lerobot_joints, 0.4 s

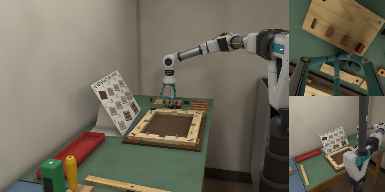R joints 88 77 -108 68 -83 71 2, 478 -605 26, 0 0 -100, -98 21 0, 9, tips 0 -9 199, 10 6 199, -10 6 199. Torso joints 420. Base. Camera 446 1044 556, 11 -96 -27, -99 -11 -2
{"j1.pos": 87.8, "j2.pos": 77.0, "j3.pos": -107.8, "j4.pos": 67.5, "j5.pos": -82.8, "j6.pos": 70.9, "j7.pos": 1.6, "grip.pos": 5, "thumb_x.pos": 0.0, "thumb_y.pos": -9.3, "thumb_z.pos": 198.6, "index_x.pos": 9.7, "index_y.pos": 5.7, "index_z.pos": 199.4, "middle_x.pos": -10.0, "middle_y.pos": 5.8, "middle_z.pos": 199.0, "t1.pos": 420.4, "forward.pos": 0.0, "left.pos": 0.0, "turn_left.pos": 0.0}

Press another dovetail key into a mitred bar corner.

{"j1.pos": 90.8, "j2.pos": 78.2, "j3.pos": -106.1, "j4.pos": 69.0, "j5.pos": -84.5, "j6.pos": 75.3, "j7.pos": 2.2, "grip.pos": 0, "thumb_x.pos": 0.0, "thumb_y.pos": -2.0, "thumb_z.pos": 196.4, "index_x.pos": -2.4, "index_y.pos": -1.2, "index_z.pos": 194.8, "middle_x.pos": 2.1, "middle_y.pos": -0.4, "middle_z.pos": 194.7, "t1.pos": 420.4, "forward.pos": 0.0, "left.pos": -0.1, "turn_left.pos": 0.0}
